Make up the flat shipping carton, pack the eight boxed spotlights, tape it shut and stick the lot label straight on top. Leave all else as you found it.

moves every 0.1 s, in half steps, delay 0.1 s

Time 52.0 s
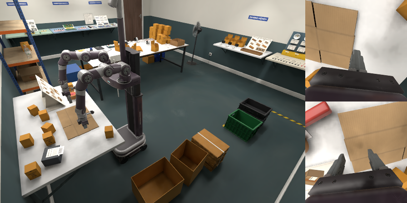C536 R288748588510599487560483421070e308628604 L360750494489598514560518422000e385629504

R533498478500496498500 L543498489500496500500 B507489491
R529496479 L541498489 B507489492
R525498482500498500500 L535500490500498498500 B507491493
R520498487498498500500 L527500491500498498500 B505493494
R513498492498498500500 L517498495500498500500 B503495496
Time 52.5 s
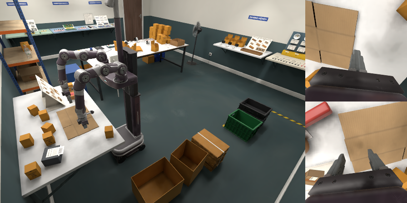C536 R288748588510599487559483421070e304626604 L359751494490599514559517421000e381628502

hold
L506498501
hold
hold
hold
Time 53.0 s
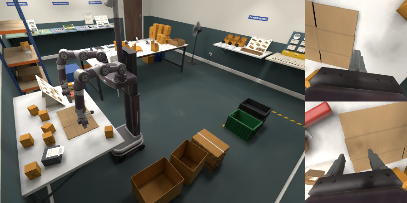C536 R288748588510598486559483422070e303626605 L360750494489598514560517422000e380627502

hold
hold
hold
R504534501 L497536505
R506572499 L489572506
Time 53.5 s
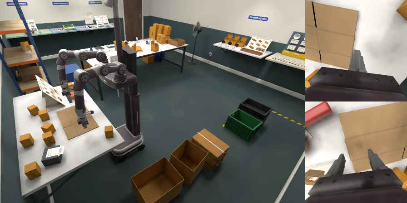C536 R288749588510598486559483422070e303626605 L359751494489599513560517422000e380628502

R508586499500502500500 L485584507500502500500
R506580499 L485578505
R504560499 L492562503
R504538501 L500538502
R504518501 L502518502
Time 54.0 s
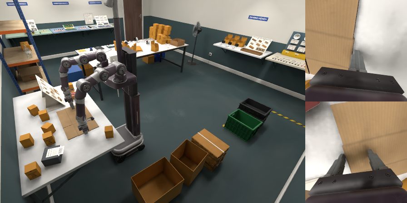C536 R289769588511598486559482421070e303645604 L356771495490598514559517421000e378648503

R502506500
hold
hold
R502494500 L502504502
R506484497 L502502502
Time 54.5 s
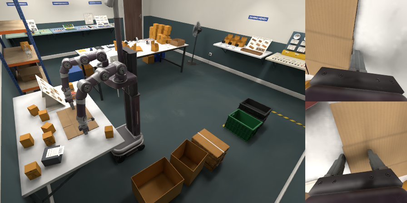C536 R289770588510599486559483421070e303648604 L356772496489598514559517421000e378650504

R512484486
R520488476
R515484483
R511476490
R509472492
